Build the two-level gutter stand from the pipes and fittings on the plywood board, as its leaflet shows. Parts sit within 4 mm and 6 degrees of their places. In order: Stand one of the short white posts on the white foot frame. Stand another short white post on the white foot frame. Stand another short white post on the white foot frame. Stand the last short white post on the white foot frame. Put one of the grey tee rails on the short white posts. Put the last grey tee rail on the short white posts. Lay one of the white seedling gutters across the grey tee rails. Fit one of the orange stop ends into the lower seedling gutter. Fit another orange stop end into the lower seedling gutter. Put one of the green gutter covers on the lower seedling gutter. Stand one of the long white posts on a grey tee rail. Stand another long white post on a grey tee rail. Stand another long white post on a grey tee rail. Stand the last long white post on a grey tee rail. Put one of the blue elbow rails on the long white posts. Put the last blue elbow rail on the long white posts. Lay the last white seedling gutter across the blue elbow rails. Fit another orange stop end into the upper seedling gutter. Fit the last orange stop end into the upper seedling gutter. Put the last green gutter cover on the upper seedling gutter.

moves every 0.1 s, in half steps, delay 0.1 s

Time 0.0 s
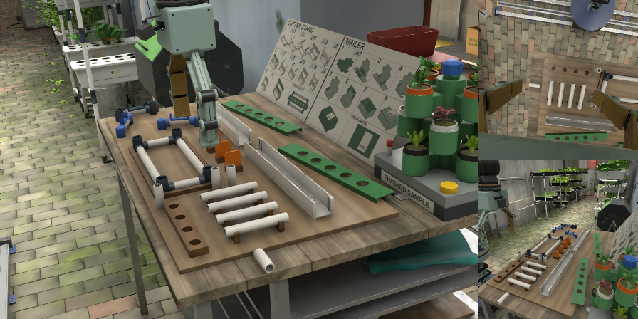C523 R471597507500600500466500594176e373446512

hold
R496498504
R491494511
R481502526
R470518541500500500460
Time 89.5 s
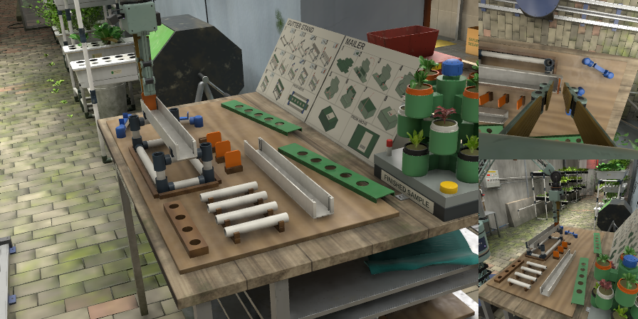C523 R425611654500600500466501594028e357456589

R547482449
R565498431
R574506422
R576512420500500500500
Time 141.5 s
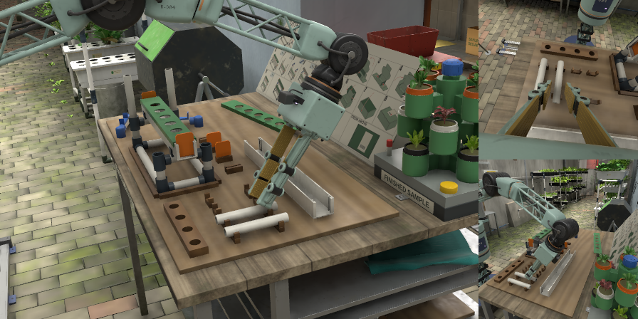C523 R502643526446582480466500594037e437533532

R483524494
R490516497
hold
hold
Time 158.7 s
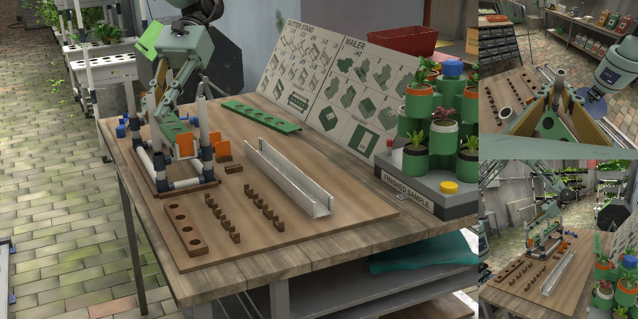C523 R443605567465557426409500542020e393482583

R500512502498500500500
R500510500
R500510500
R500510500
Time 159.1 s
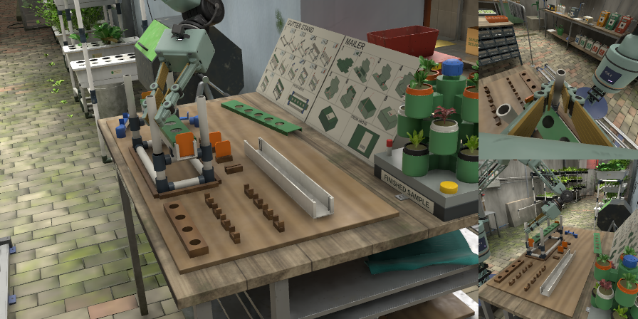C523 R443607568465557425409500542020e394484584

R500510500
R500510500
R500510500
R500510500
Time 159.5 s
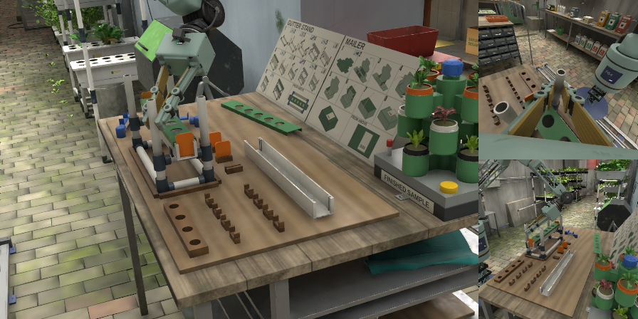C523 R443609568465556425409500542020e395485584

R500510500
R500510500
R500508500
R500506500
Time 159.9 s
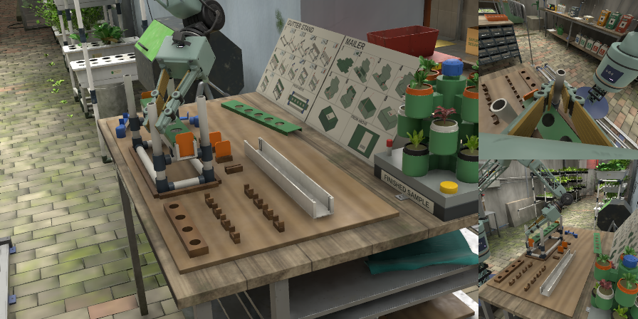C523 R443612568465557425409500542020e396486585

hold
hold
hold
R500500500502500500517
hold
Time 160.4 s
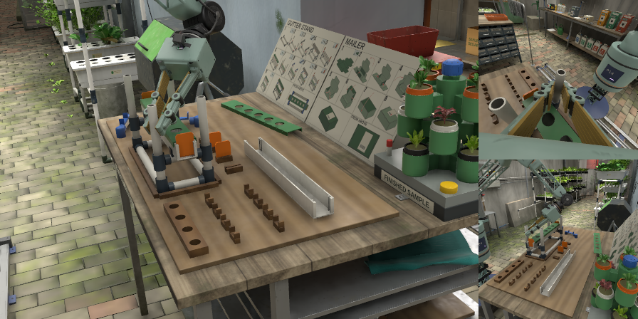C523 R443612568465557425409500542020e396486585

R500500500500500500500
hold
hold
R503496506
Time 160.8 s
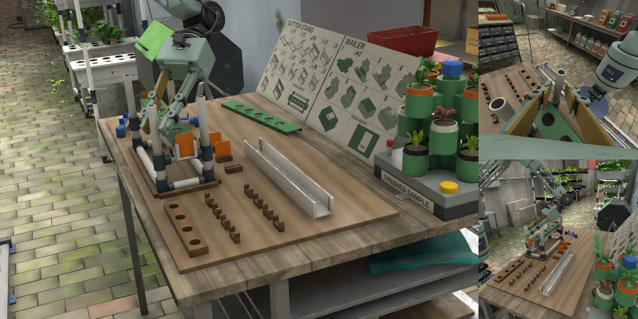C523 R443612568465557425409500542037e396486585

R508490515
R513478529
R518466540
R520452554502502500500
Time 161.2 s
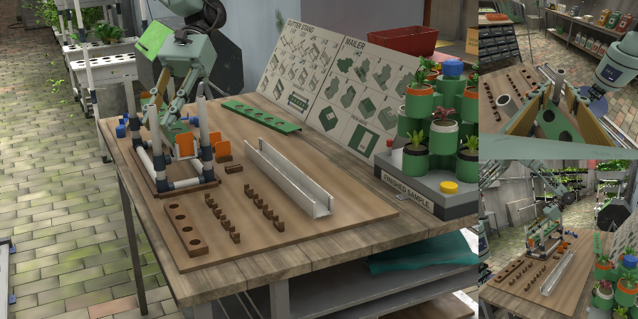C523 R444610571465557426409500542037e396487586

R519442564504506498506
R516438575508512495500
R511440587513520493500
R506448594517526490500
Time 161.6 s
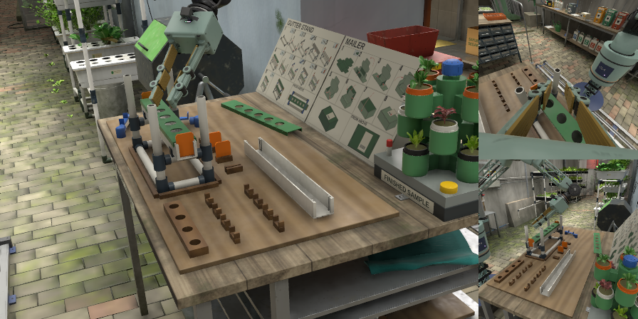C523 R448598584463561429411500546038e394487589

R502454596519528488500
R498462601519530486500
R497468605519530486500
R495474607519528486500
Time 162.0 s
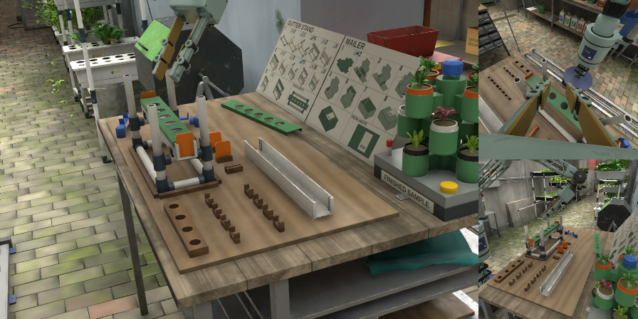C523 R449588605458572445421501562043e392486590

R495480609518528484500
R493488609518530484500
R491494609518530482500
R491504609516528482500
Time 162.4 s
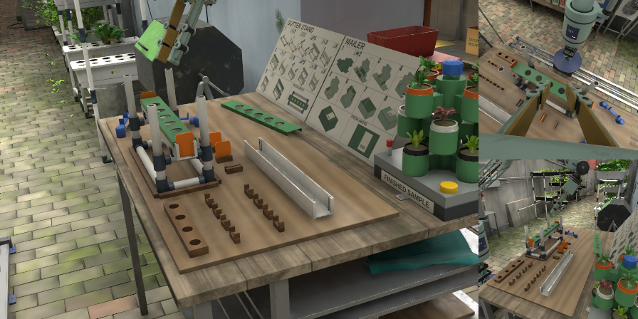C523 R447583628458583463435501576043e390485593

R490508612516528480500
R491522609516530478500
R489530606516530478500
R489542602516528478500
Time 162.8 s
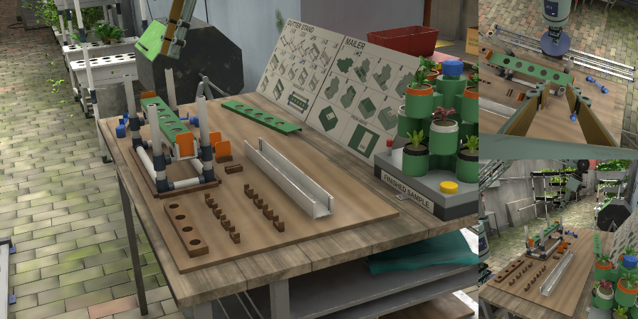C523 R445585651464591478452502588043e385484597

R490554598514528476500
R491566587511528475500
R492576579511528475500
R493588567511528475500
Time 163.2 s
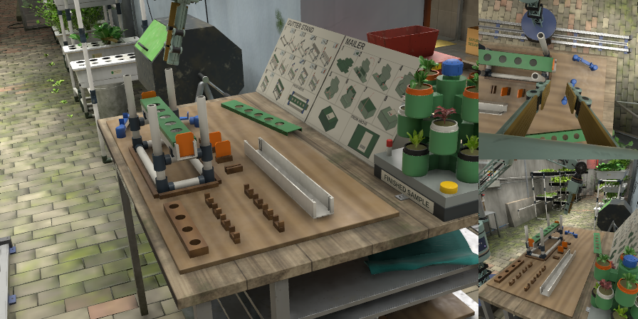C523 R443596671476597490470502595043e379482603

R493594553509528473500
R494598541507528473500
R497600528505524475500
R498590516504518481500
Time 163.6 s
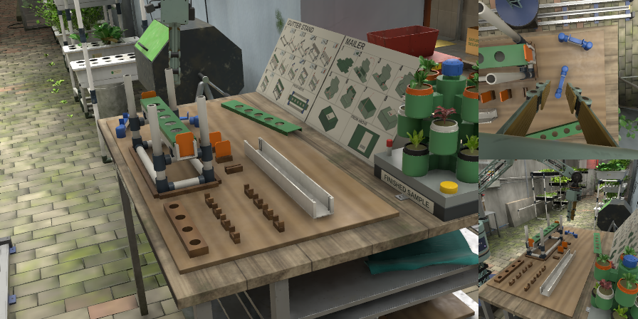C523 R442615683491600497490502599043e374482608

R499574508505510487500
R500554504503504494500
R498534502
R498518500
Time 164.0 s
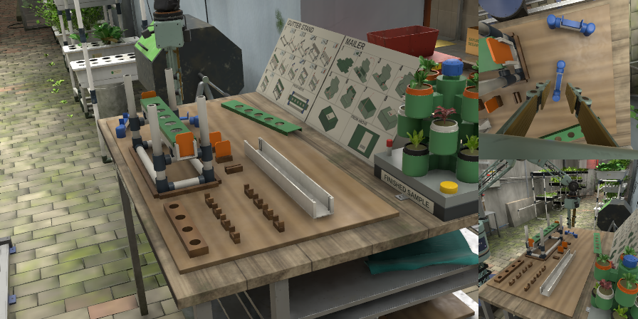C523 R441631685499600499499501600043e373485612

R500506500
hold
hold
hold
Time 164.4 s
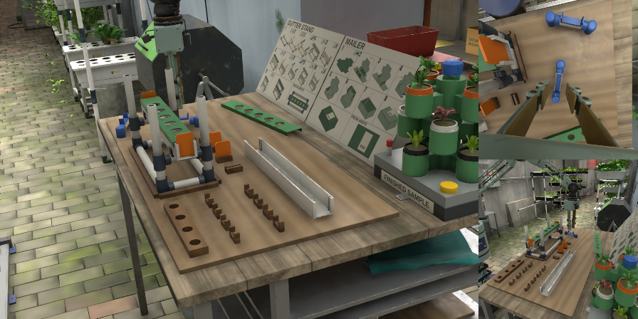C523 R441634685500600500499500600043e373486613

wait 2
R500512500
R500528500
R500546500
R498556498
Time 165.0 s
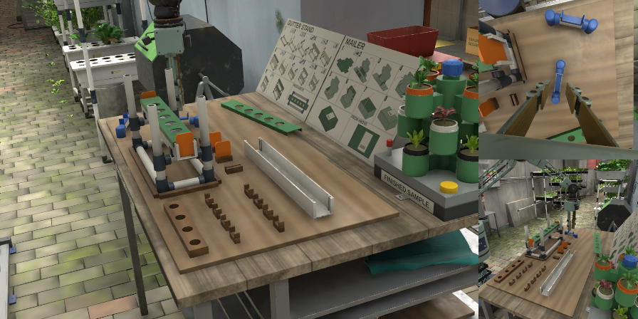C523 R441636685500600500499500600043e374487613

R500554498
R500546500
R500532500
R500522500
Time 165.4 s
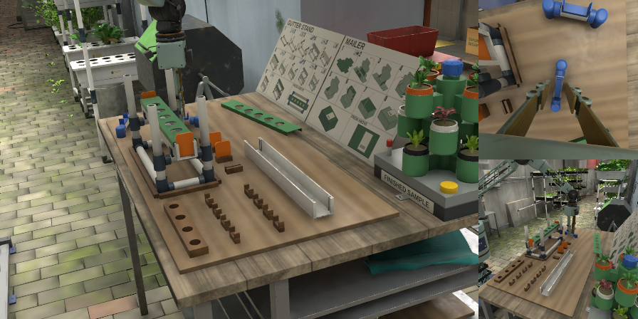C523 R441647685500600500499500600043e376493616

R500508500
hold
hold
R500498500500500500460
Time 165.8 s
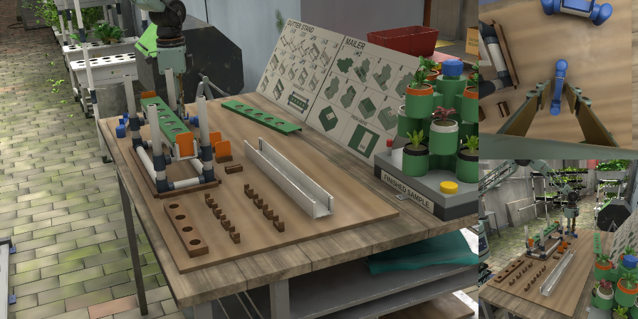C523 R441650685500600500499500600043e377494617

R500500500500500500460
R500500500500500500460
R500500500500500500468
hold
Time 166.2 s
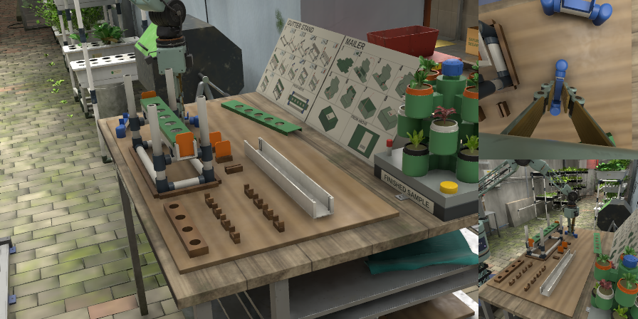C523 R441650685500600500499500600020e377494617

hold
R500498500
R500486500
R500468500
R500440498
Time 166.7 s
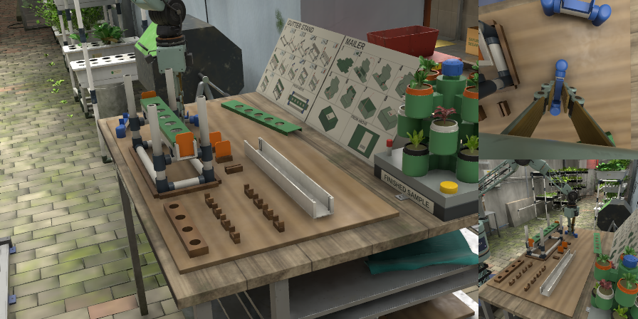C523 R441648685500600500499500600019e377494616

R499416494500498500500
R501398488500496500500
R502388482498494502500
R503390474498492502500
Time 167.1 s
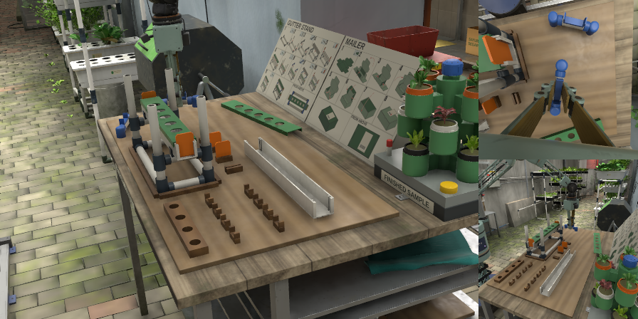C523 R441630683501600501497499600019e372484611

R504392465498492502500
R505396453498494502500
R508400445498494502500
R509408435498492502500
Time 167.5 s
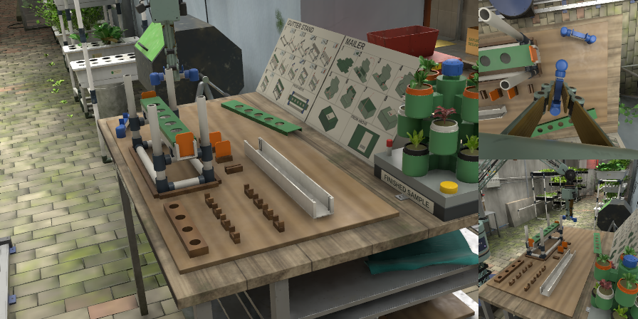C523 R442607675501600501491499600019e367471602

R508414427498492502500
R509422417496492500500
R511430410496492500500
R512440404496494502500
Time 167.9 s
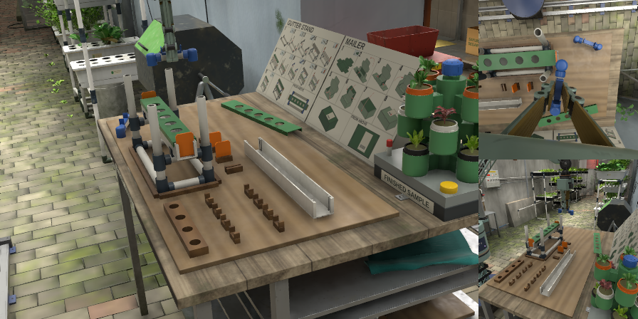C523 R444589659501600501485499599019e363459588

R511448398496494502500
R511456394496492502500
R513464390498492500500
R514474388496492500500
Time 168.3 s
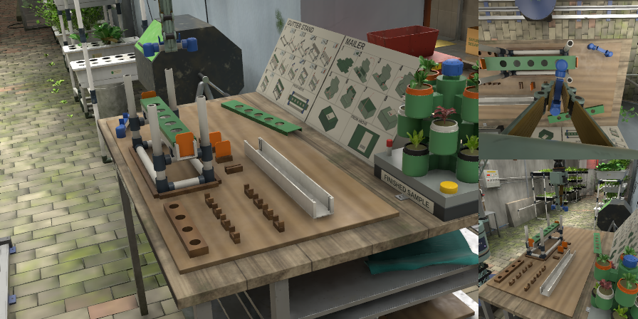C523 R447578638500600501480499598019e359449574

R512480386496492502500
R514486386496494502500
R514494384496494500500
R514502384496492500500
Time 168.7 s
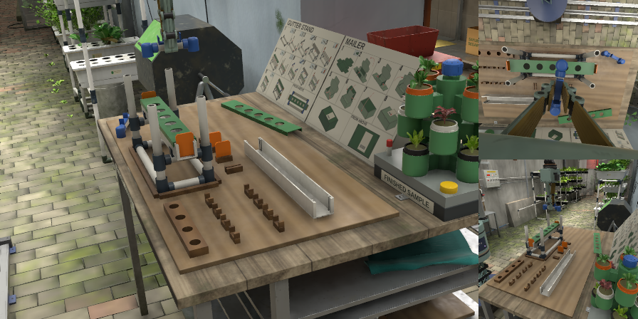C523 R450574614500600502475498597019e357443560

R514508384496492500500
R514514386496492500500
R512520388496494500500
R513530392496494498500
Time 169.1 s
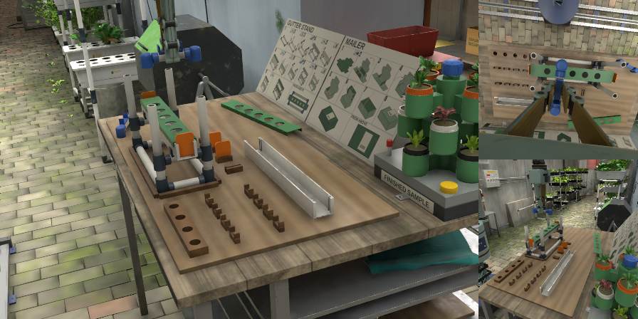C523 R453576590500600502469498595019e356439549

R512538400496494498500
R510548423
R507550451
R504542477
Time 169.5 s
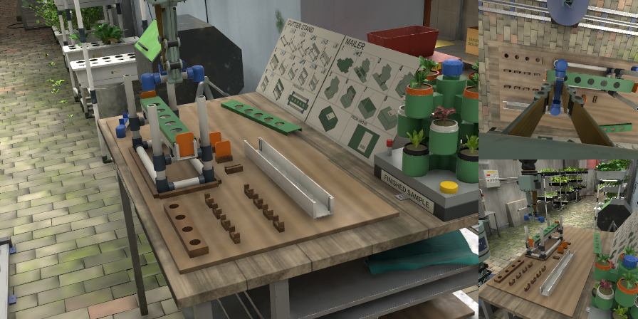C523 R455584572500600502466498594019e358438540

R499530492
R500514500
hold
hold
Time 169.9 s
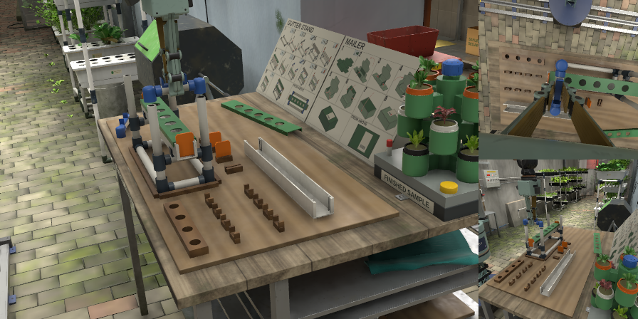C523 R455590570500600500466500594019e361440541

hold
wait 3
R500502500
R500508498502500498500
R500510498
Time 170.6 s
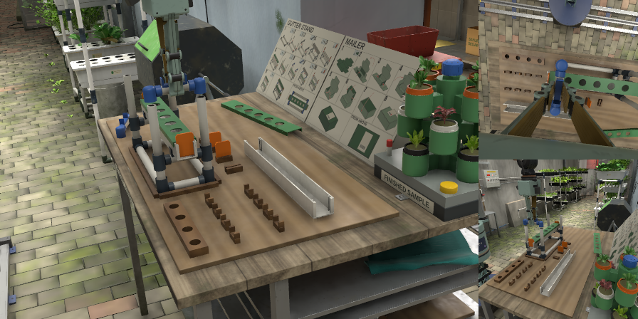C523 R455590570500600500466500594019e361440541

R498510498
R500510500
R500510500
R500510500
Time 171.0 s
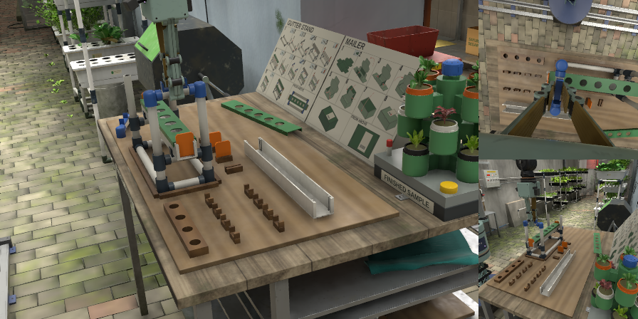C523 R455592570501600501466500594019e361440540

R500508500
R500510500
R500510500
R500510500
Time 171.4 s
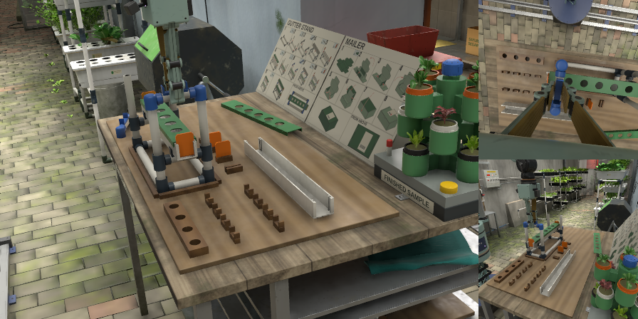C523 R455594570501600501466500594019e363441541

R500508500
R500508500
R500506500
R500504500
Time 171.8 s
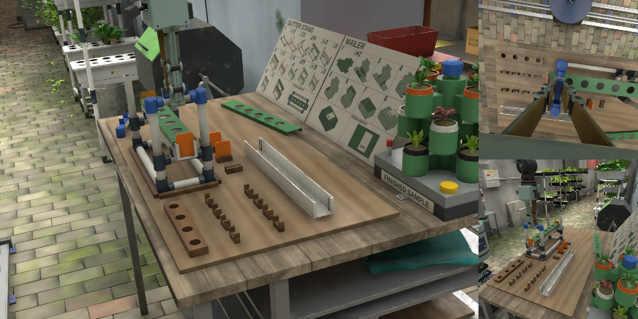C523 R455596570501600501466500594019e364442541

R500502500
hold
hold
R500500500500500500524
hold
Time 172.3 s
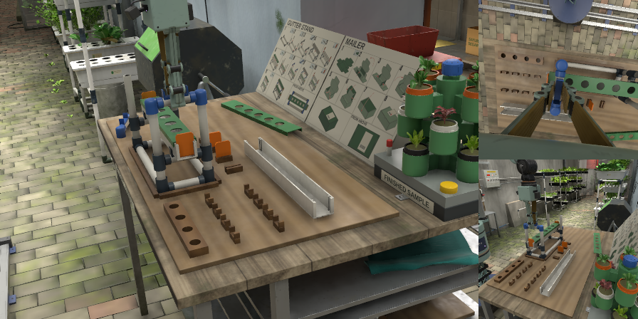C523 R455597570501600501466500594019e364442541

hold
hold
hold
hold
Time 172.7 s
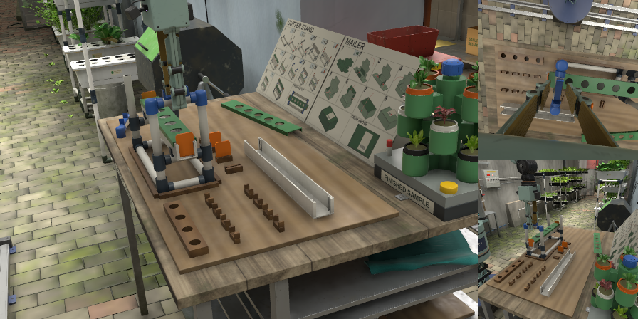C523 R455597570501600501466500594044e364442541

hold
R500490500
R500478500
R498458502
R495442507
R485434528500498500500
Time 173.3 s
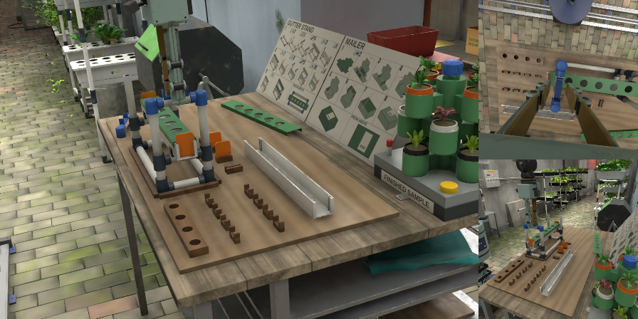C523 R455592570501600501466500594044e362440541

R473442553500492500500
R462458578498484500500
R455472589498478502500
R452486596500476502500
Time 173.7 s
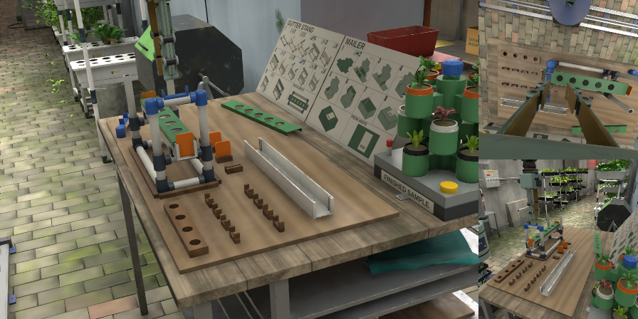C523 R450580580502600500461501592044e353436543

R452494598502474502500
R450500598502472502500
R452504600502472502500
R454510597502474502500
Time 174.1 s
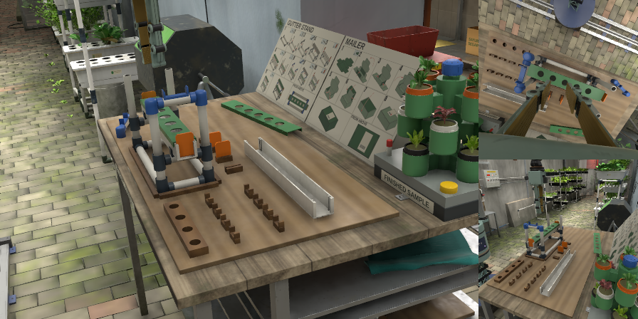C523 R439578600502600499444502583044e347435551

R452514598502474502500
R452518598502474504500
R452522598504474504500
R454526595504474502500
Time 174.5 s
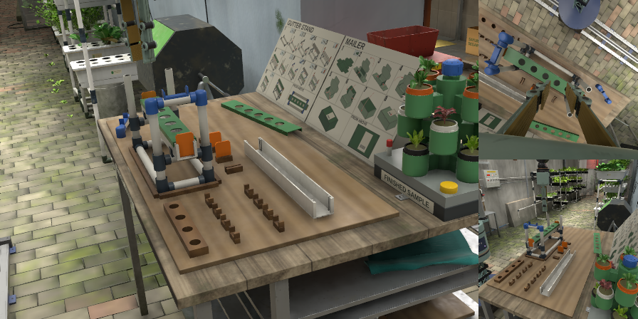C523 R429580621501600499429502571044e345437561

R453528593504474502500
R454532595502474502500
R455536593502474502500
R455540593502472502500
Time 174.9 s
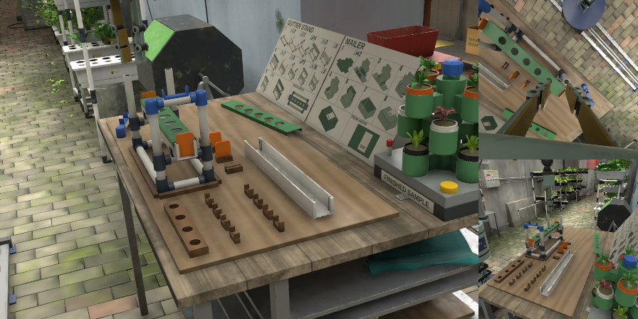C523 R419586641501600499417501556044e344441573

R455542589504472502500
R457548589504474502500
R457552585504474502500
R461560585504474502500
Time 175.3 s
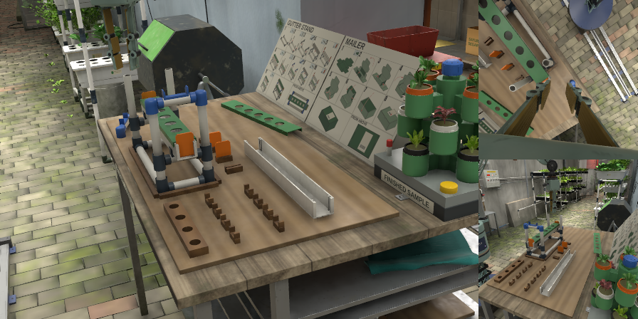C523 R409595660501600499408501538044e343447586

R462566580502474502500
R466572574502474500500
R467580568504474500500
R472584555504476500500
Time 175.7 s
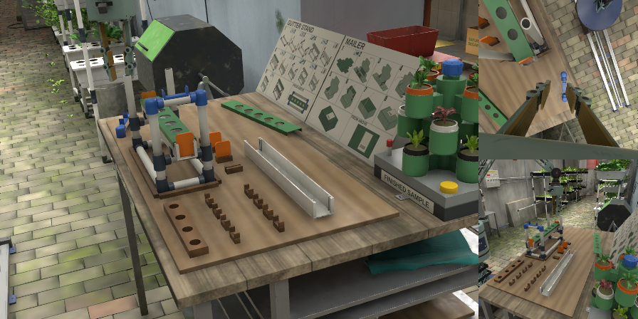C523 R401608677500600498402501520044e344456600

R480590544504478500500
R487582530504486502500
R492570517504492502500
R499550506
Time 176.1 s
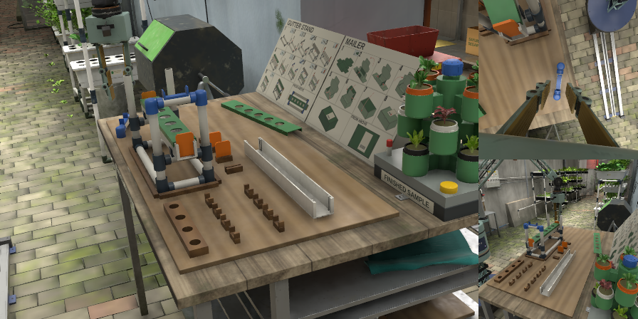C523 R396626687500600498400500505044e346466612

R500532500
R502514498
hold
R500500500
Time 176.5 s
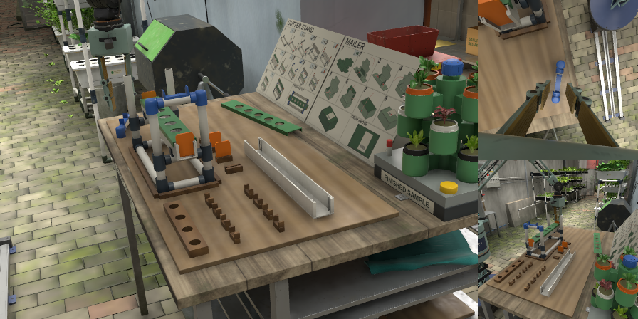C523 R395634688500600499400500503044e348469615

hold
hold
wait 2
R500512500
R500526500
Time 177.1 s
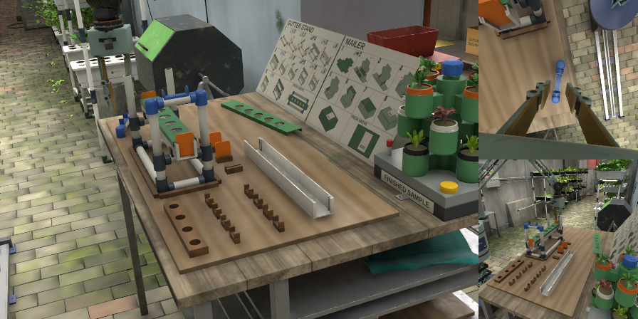C523 R395634688500600500400500503044e348469615

R502546502
R500556500
R500556500
R500544500
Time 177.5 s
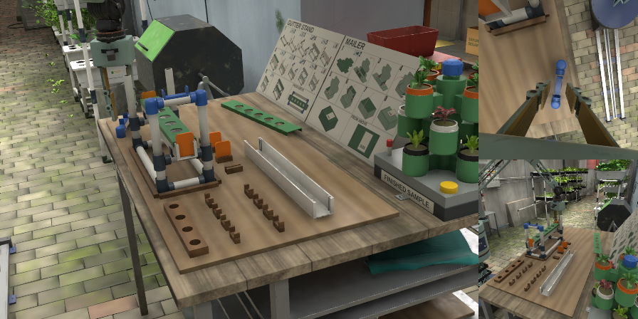C523 R395644688499600500400499503044e350474619

R500530498
R500522500
hold
R500502500
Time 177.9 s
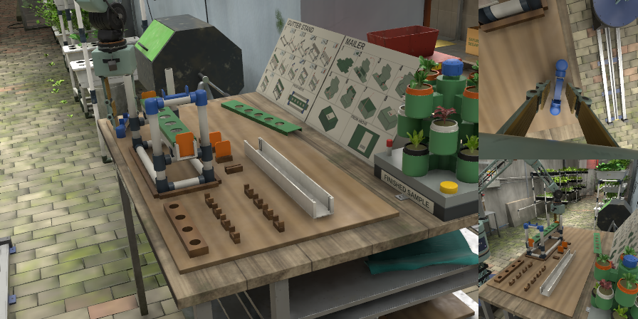C523 R395650688500600500400500503044e352478621

hold
R500500500500500498460
R500500500500500500460
R500500500500500500460
R502500500500500500466
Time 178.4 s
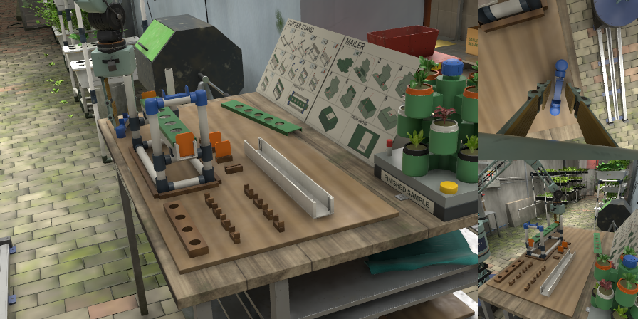C523 R395650688500600500400500503033e352478622

hold
hold
R500498500
R500486500
R500470500500502500500
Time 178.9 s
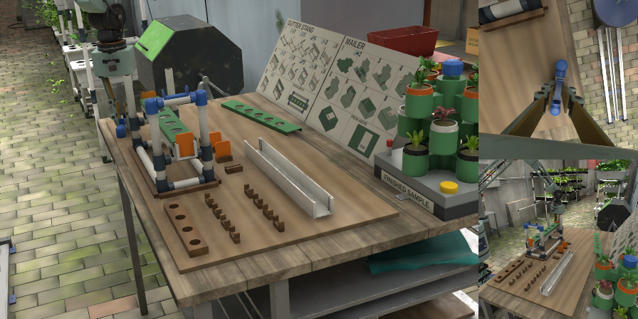C523 R395650688500600500400500503019e352478622

R502444498500508500500
R505426491500518500500
R510416485500528500500
R516418478498534502500
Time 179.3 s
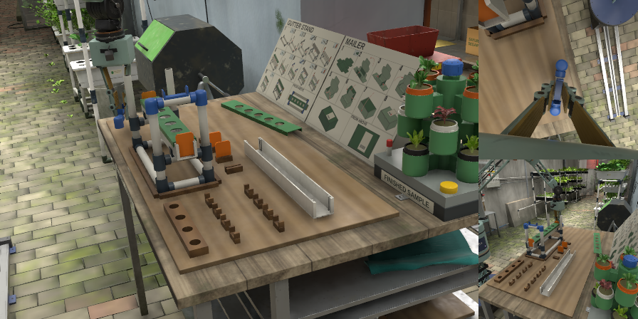C523 R396639687501600500400501510019e349471617

R521422474498536502500
R525424469498538502500
R526424463498538500500
R530428459498538500500
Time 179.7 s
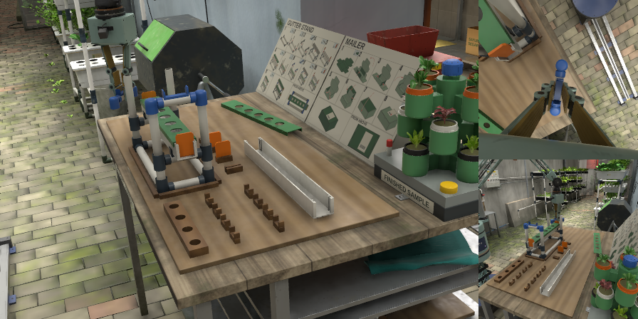C523 R400622682500600501407500536019e347462607

R532432456498538500500
R535436454498540500500
R537438452498540500500
R539440448498538500500
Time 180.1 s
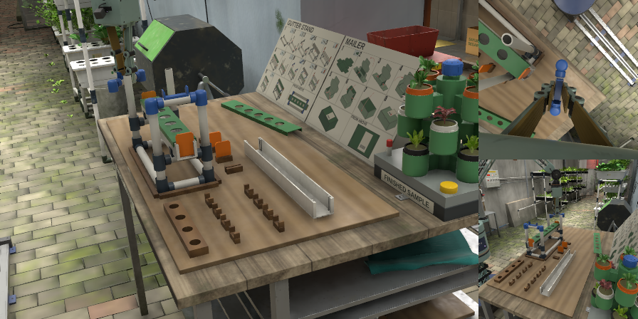C523 R407607672500600501421500561019e347454596

R541444445498536500500
R543446445498538500500
R542450443498538500500
R544454443496538500500
